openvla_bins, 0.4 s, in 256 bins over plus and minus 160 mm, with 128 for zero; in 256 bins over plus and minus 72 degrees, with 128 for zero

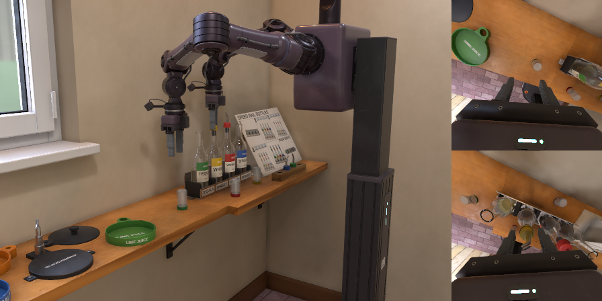R -47 -97 1727, 0 98 20, 11 -19 97, 48. L -164 1 1462, 0 98 20, 31 -19 93, 54. Base. Camera 496, 0 -98 -19

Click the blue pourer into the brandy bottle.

128 123 127 128 128 128 111 128 128 128 128 128 128 124 128 128 128
